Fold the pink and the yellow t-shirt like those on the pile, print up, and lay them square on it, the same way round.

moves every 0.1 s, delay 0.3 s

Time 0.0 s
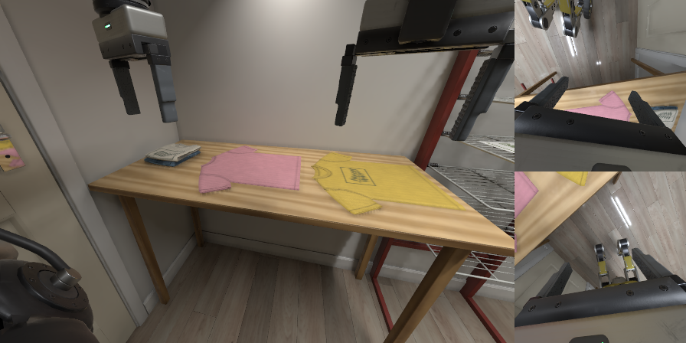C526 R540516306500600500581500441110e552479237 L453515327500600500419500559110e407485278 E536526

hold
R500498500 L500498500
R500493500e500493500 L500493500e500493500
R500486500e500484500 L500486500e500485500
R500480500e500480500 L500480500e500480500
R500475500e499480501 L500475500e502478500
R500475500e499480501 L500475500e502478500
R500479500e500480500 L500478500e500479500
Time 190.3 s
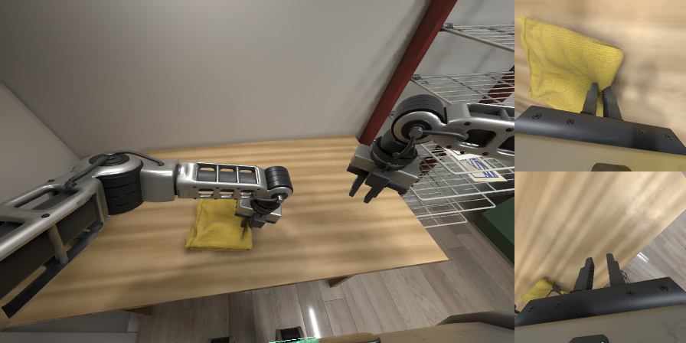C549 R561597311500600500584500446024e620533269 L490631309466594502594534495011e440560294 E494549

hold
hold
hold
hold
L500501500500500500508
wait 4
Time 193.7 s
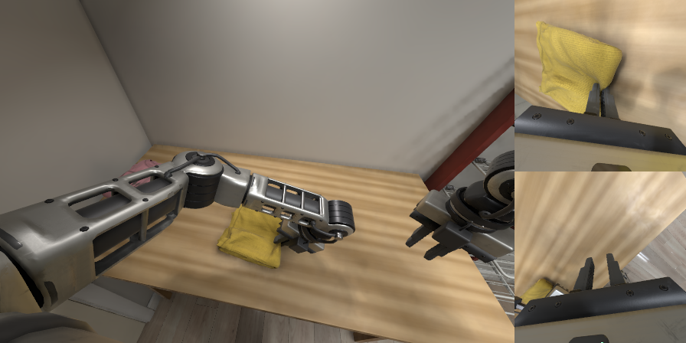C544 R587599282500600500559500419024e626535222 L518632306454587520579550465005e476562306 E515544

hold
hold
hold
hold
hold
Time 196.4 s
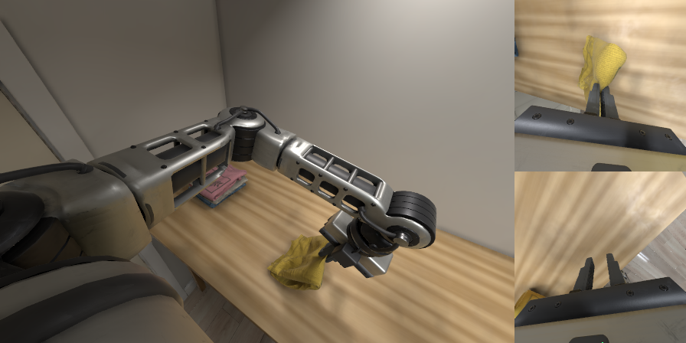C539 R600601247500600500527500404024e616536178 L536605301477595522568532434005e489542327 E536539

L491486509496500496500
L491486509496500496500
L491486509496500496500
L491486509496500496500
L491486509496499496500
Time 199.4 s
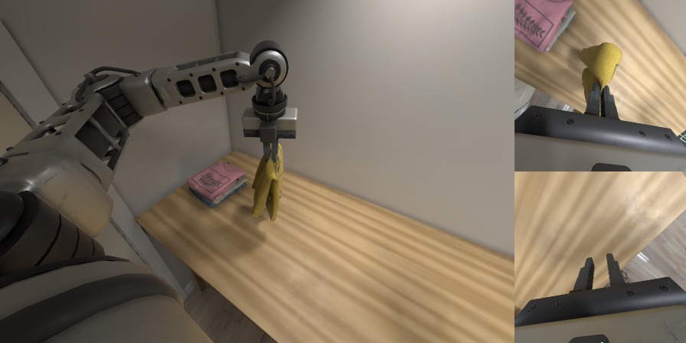C539 R600601247500600500527500404024e616536178 L507570344508599512598494482004e432530332 E536539

L490497519501491497500
L489498519501491497500
L489497518501490497500
L490497518501490497500
L490497519501490497500
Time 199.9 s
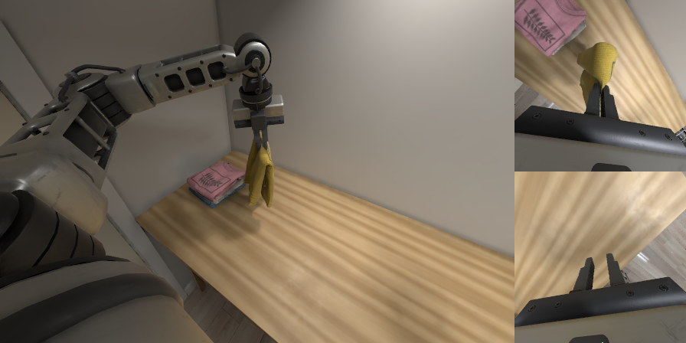C539 R600601247500600500527500404024e616536178 L501567356511598515599489501004e427529331 E536539

L489497519500490497500
L489497519500491497500
L490497519501491497500
L491497518501491497500
L494498511501494498500
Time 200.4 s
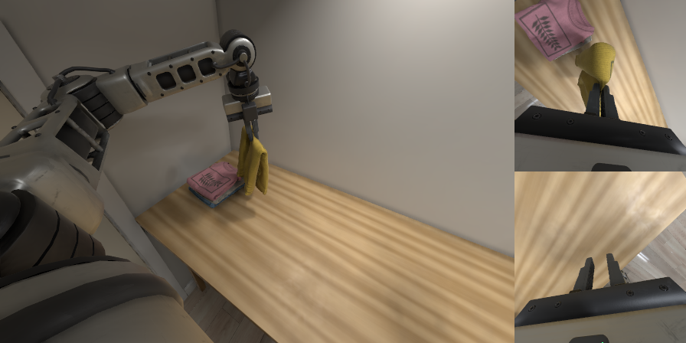C539 R600601247500600500527500404024e616536178 L495566366514597519597483520004e423530329 E536539

hold
hold
hold
L495498508500496499500
L491497516500492498500
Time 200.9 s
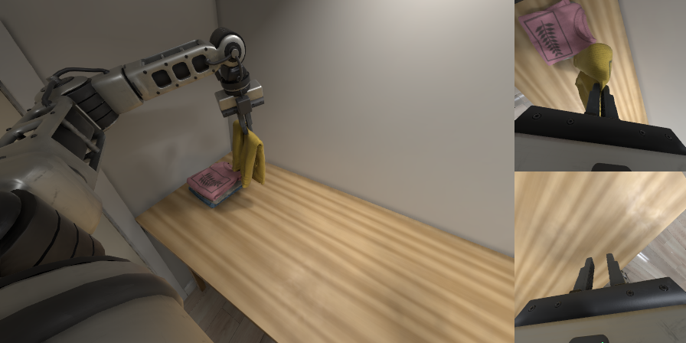C539 R600601247500600500527500404024e616536178 L491564373515596521593479531004e422530328 E536539

L489498519500491497500
L489500519501490496500
L488500519501490496500
L488500519500491496500
L488500519500491496500
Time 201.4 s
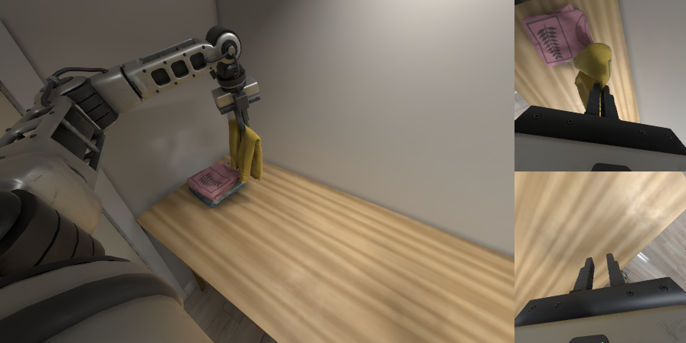C539 R600601247500600500527500404024e616536178 L488564379516596523589476539004e421530328 E536539

L488500519500490496500
L488499519500490496500
L489499519501490496504
L489500519501491496500
L489500518500491496500
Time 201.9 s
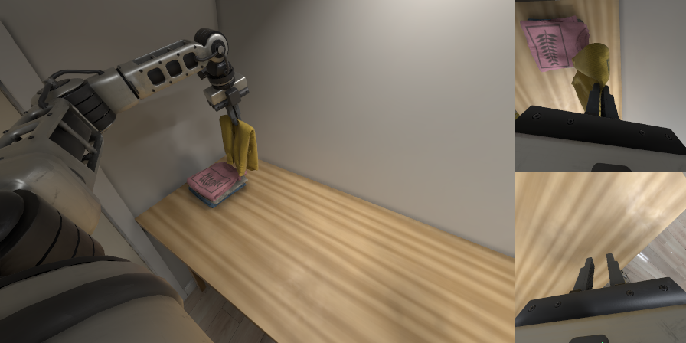C539 R600601247500600500527500404024e616536178 L482564389519595526578470555004e420531328 E536539

L490501518500491496500
L490503517501492497500
L490503516501493497500
L491503515501494497500
L495502510500496498500
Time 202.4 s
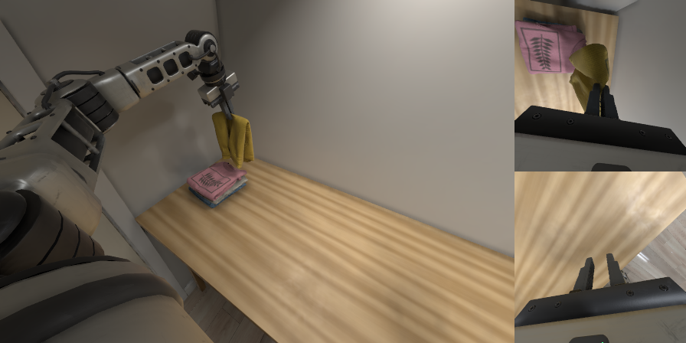C539 R600601247500600500527500404024e616536178 L476564399521593530565464567004e421531328 E536539

hold
hold
hold
hold
hold
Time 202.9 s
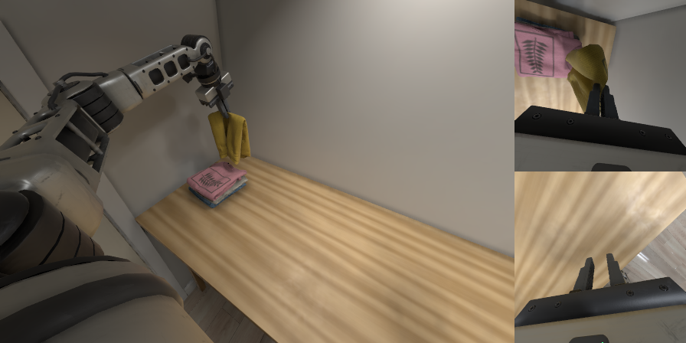C539 R600601247500600500527500404024e616536177 L472565406522592532557461572004e423532329 E536539

hold
hold
hold
hold
hold
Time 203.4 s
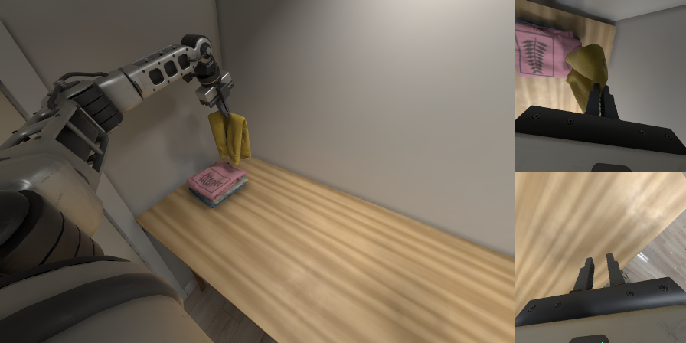C539 R600601247500600500527500404024e616536178 L472565406522592532557461572004e422532329 E536539

hold
hold
hold
hold
hold
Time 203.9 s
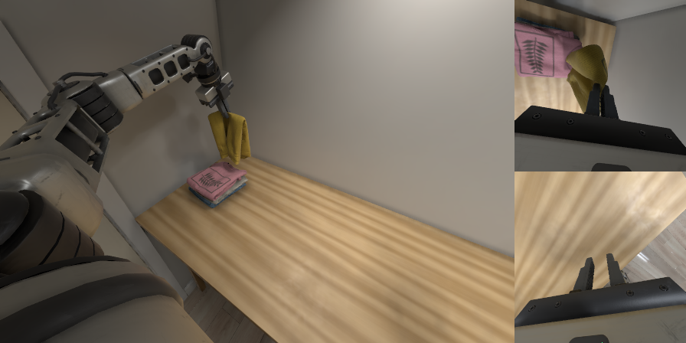C539 R600601247500600500527500404024e616536178 L472565406522592532557461572004e422532329 E536539

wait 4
L502507503e501498500
L504514506501500499500
L505517507
L504518507501500499500
L504517507501500499500
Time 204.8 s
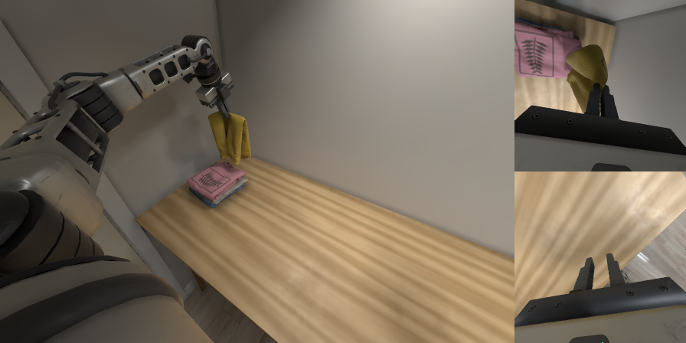C539 R600601247500600500527500404024e616536178 L473567406522592532557461572004e423532329 E536539

L504516506501500499500
L504516506
L503515505502500499500
L500512500
L495508494502500499500
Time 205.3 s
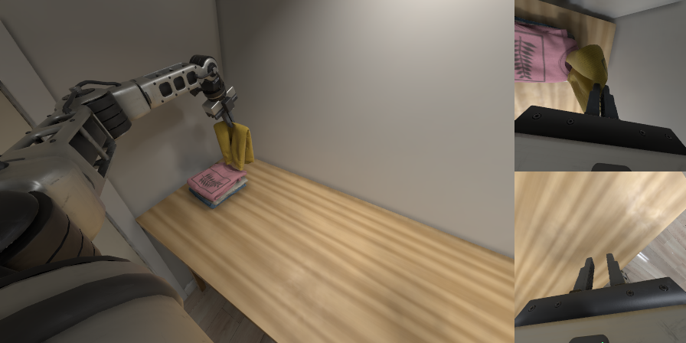C539 R600602247500600500527500404024e616536178 L475577410524591534557459571004e425535330 E536539

L493506492502500499500
L494506492502500498500
L494505491502500498500
L492503489502500498500
L491503488502500498500
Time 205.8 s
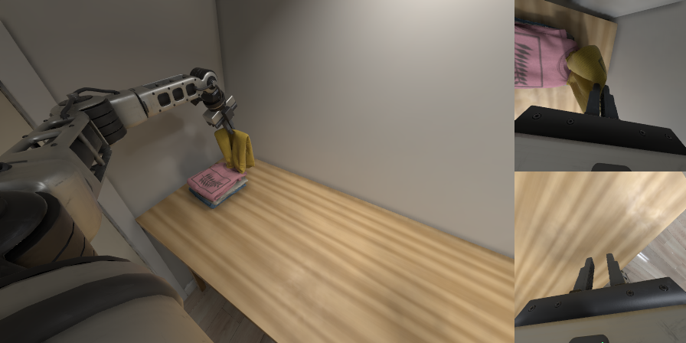C539 R600602247500600500527500404024e617536178 L474583409525590537556456570004e421537328 E536539

L491503489503500498500
L492504489503500498500
L492504488502500498500
L491503488502500498500
L491503489503500498500
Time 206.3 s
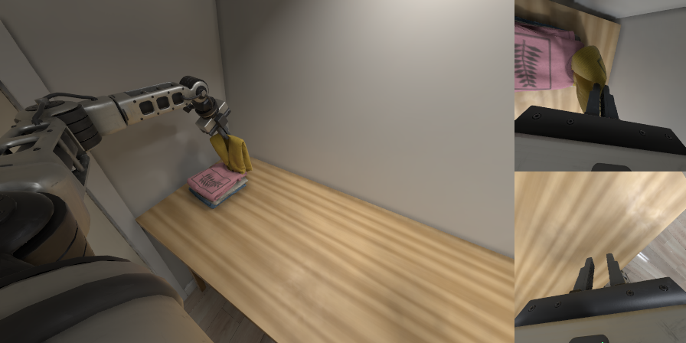C539 R600602247500600500527500404024e616536178 L470585403528587541554450568004e412538323 E536539

L492505490503500498500
L493506490503500497500
L493506490503500497500
L493506490503500498500
L493506491503500498500
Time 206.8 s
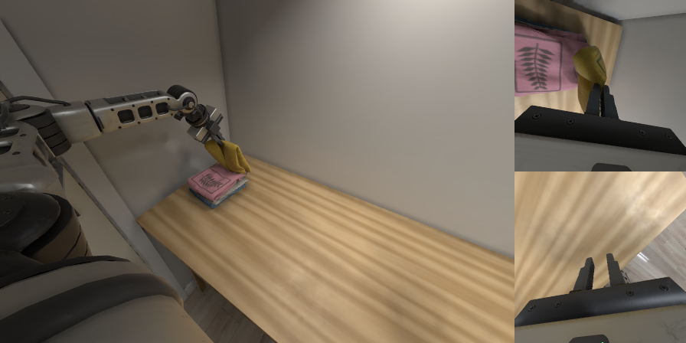C539 R600602247500600500527500404024e617536178 L465587397531583545552445565004e403537316 E536539

L493506491504500498500
L493506490504500498500
L493507490503500497500
L492509490503500497500e491499488
L492510490504500497500e491499488
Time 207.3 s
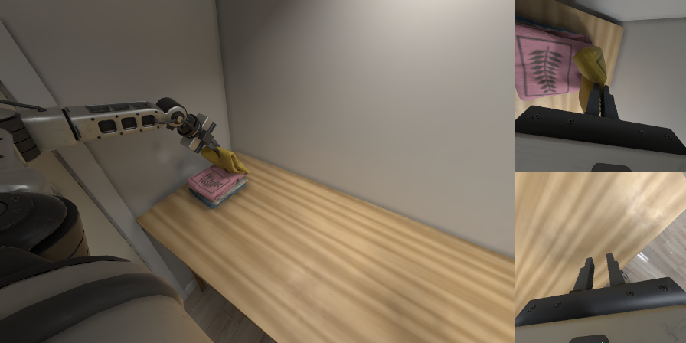C539 R600602247500600500527500404024e616536178 L461591392535579551550439561004e397535309 E536539

L492511489505500497500e491497488
L491511489505500497500e491496488
L491511490504500497500
L492511490504500497500
L493511491504500497500
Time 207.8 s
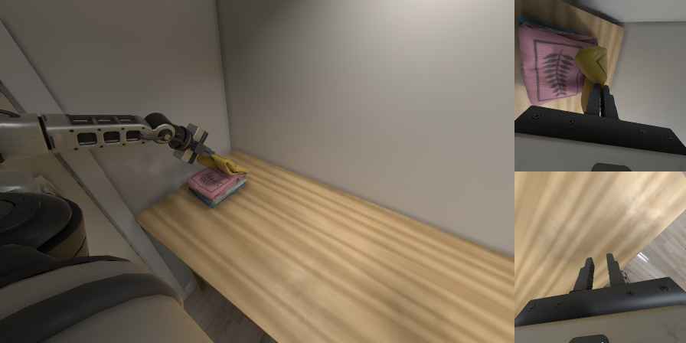C539 R600601247500600500527500404024e616536178 L457595386539573556546432556004e392533302 E536539

L495511492503500498500
L494511493503500498500
L494510493503500498500
L495510492503500498500
L495510493503500498500
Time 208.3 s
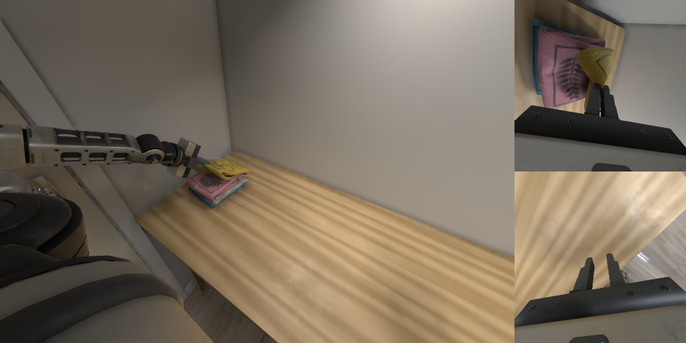C539 R600601247500600500527500404024e616536178 L453601381542567562543426551004e389531298 E536539

L495509494503500498500
L495510494502500498500
L495510494502500499500
L496509495502500499500
L498505497
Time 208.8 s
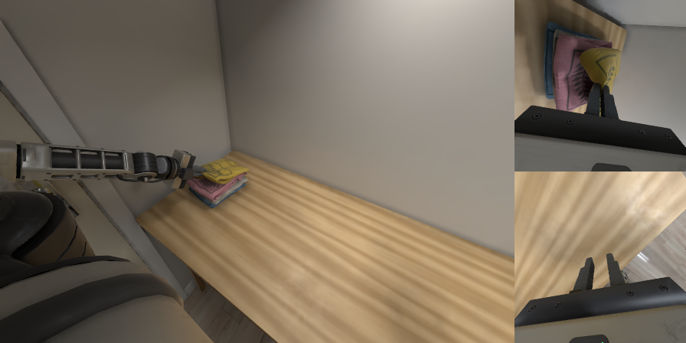C539 R600601247500600500527500404024e616536178 L450607377545561565540421547004e387535294 E536539

hold
hold
hold
hold
hold
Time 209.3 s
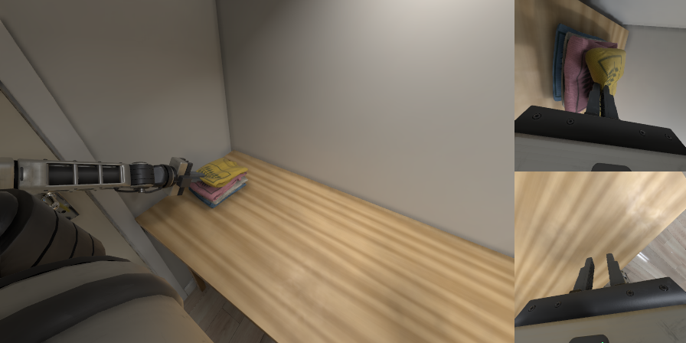C539 R600601247500600500527500404024e616536178 L448610375546559567538419545004e386539290 E536539

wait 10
L500500500
hold
L499501499
L497502497
L496502496
L496502496e498506493
L496502496
L496502496
L497502497
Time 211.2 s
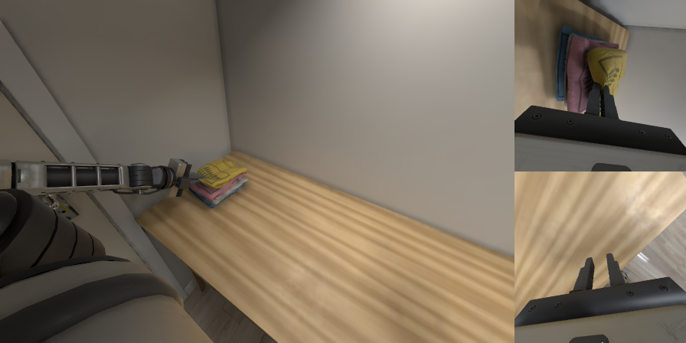C539 R600601247500600500527500404024e616536178 L447611374546559567538419545004e385539289 E536539

hold
hold
hold
L500500500500500500516
hold
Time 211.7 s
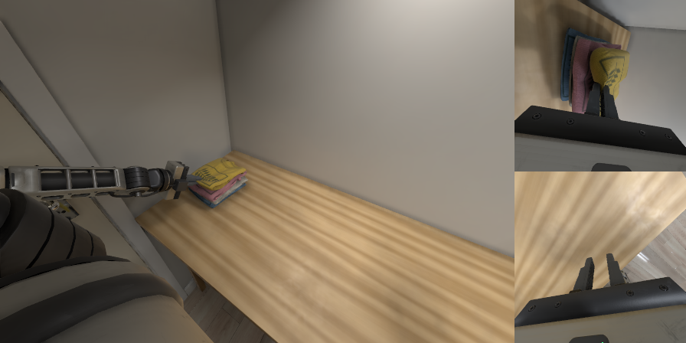C539 R600601247500600500527500404024e616536178 L446612373546559567538419545004e384541287 E536539

hold
L500499499
L497498496
L495498494
L494497493
L494497492
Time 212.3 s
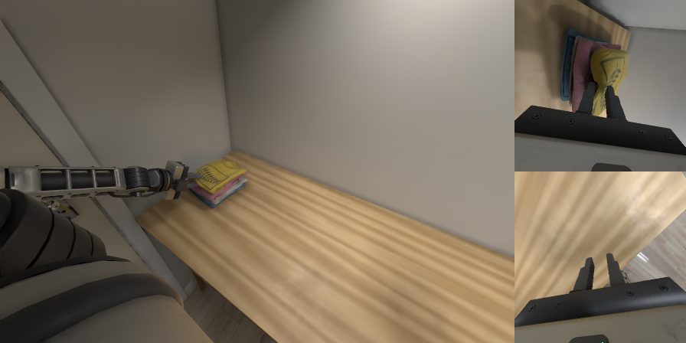C539 R600601247500600500527500404024e616536178 L446612373546559566538419545020e384541287 E536539

L494497491e496497488
L493496491499500501500e497494491
L492496491498500502500
L494495490497500502500
L497492493496500502500
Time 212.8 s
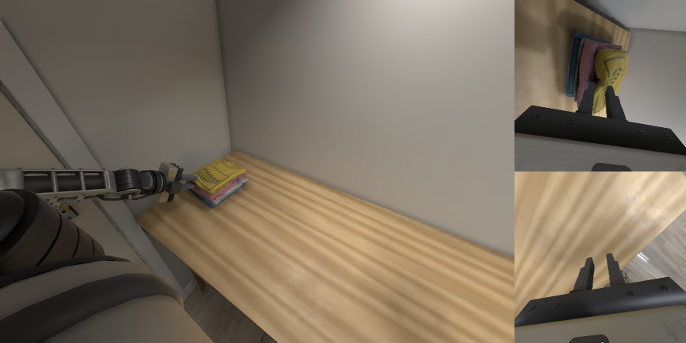C539 R600601247500600500527500404024e616536178 L442610368546559566538419545020e383539282 E536539

L500489496495500503500
L503488498494500504500
L504488498494500504500
L503488497494500505500
L503487498493500505500
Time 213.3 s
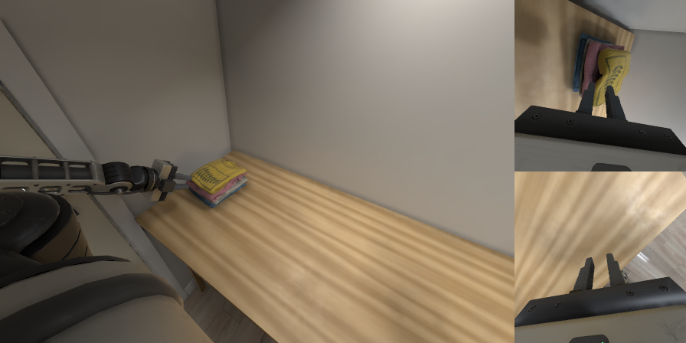C539 R600601247500600500527500404024e617536178 L440606364543565563542424550020e383528282 E536539

L506488500493500505500
L509489502493500505500
L510489503493500504500e506493510
L510489503493500505500e505497510
L510490503492500505500
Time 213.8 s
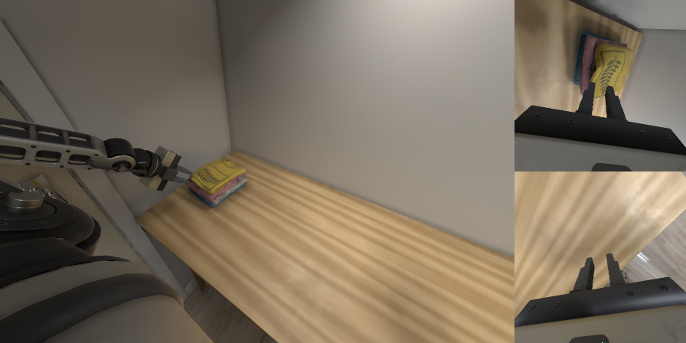C539 R600601247500600500527500404024e616536178 L442599363536576554548435559020e387515287 E536539

L511490503492500505500
L510489503493500505500
L510489503493500505500
L510489503493500505500
L509490503493500505500
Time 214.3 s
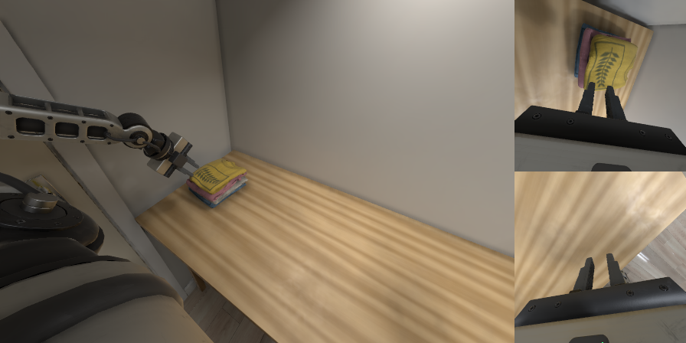C539 R600601247500600500527500404024e616536178 L448594365529586542554449568020e389515293 E536539

L505494502
L502498501499500501500
L500499500
hold
R500499500500500500540 L501499498499500500540
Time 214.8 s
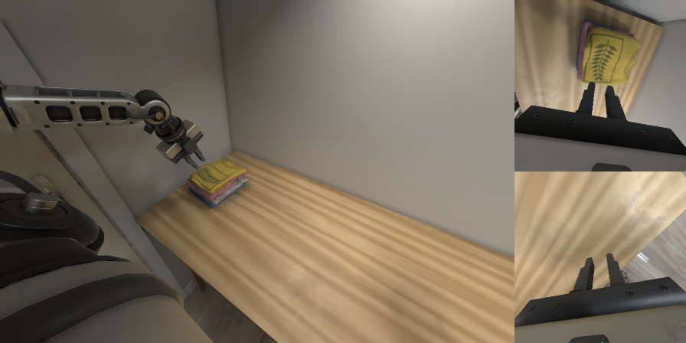C539 R600601247500600500527500404024e616536177 L452588366521593531557462573020e391521299 E536539

R499496499500500500540 L509494489496500502540
R499493498500500500540 L518489480492500505540
R499492498500500500540 L521487476491500507540
R498492498500500500540 L521487476491500507540
R498493498500500500515 L519491475492499505514
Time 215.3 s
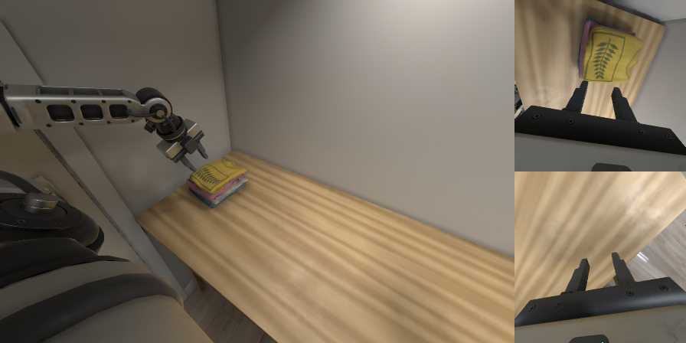C539 R600600247500600500527500404057e616535177 L454587364520594529558465574058e391522300 E536539

R499495499 L517497475493498504500
R499496499 L516499475494498504500
R499496499 L517499475494498504500
R499496499 L517499475494498503500
R500496499 L517499475494498503500
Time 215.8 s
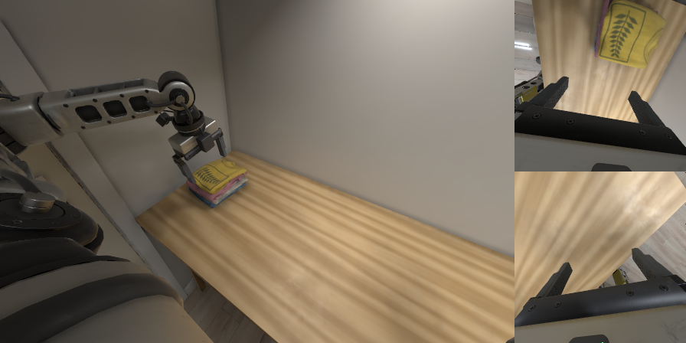C539 R599596246500600500527500404110e616535176 L465582350509599514560483579110e397533309 E536539

R500496498 L517499474494499504500
R499496499 L516499476494499504500
L510499486
R500499500
hold
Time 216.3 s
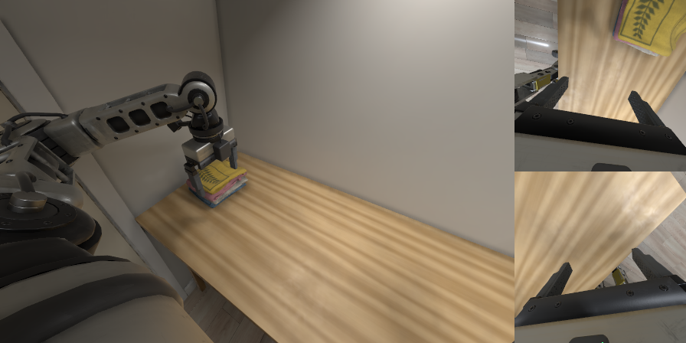C539 R599594245500600500527500404110e616534175 L474581336502600503558496582110e406545317 E536539

hold
L500500500
hold
hold
hold
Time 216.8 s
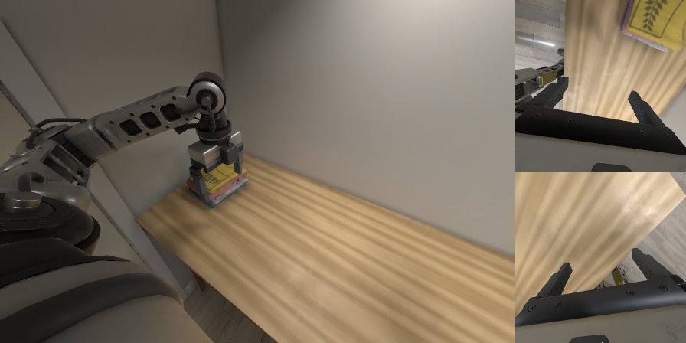C539 R599593245500600500527500404110e616534175 L477581333500600500557500582110e409548319 E536539

hold
hold
hold
hold
hold
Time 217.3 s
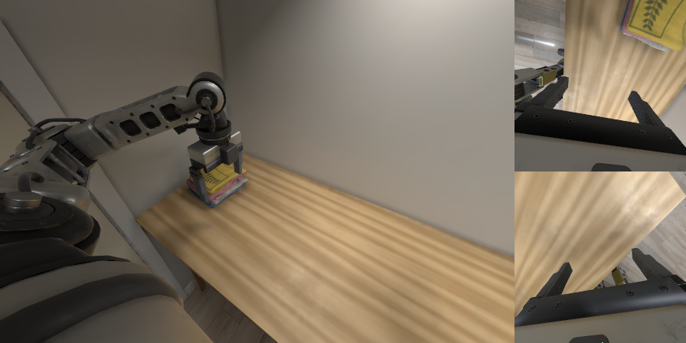C539 R599593245500600500527500404110e616534175 L477581333500600500557500582110e409547319 E536539

done
